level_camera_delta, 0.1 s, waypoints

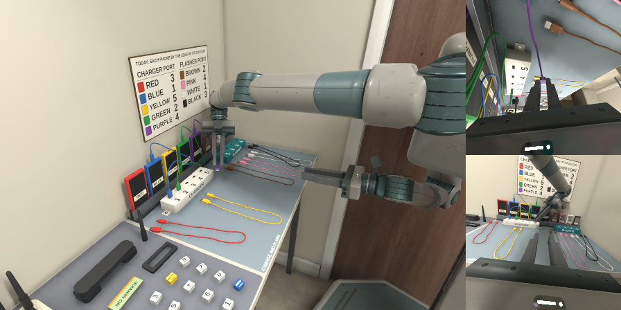R 238 456 736, -86 10 50, 50 -1 87, 26. L -63 484 865, -1 76 -66, 100 1 0, 15. Base. Camera 569, -1 46 89, 100 1 0

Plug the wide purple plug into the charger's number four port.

R499500500500500500500 L485439492529478502486 B500499499
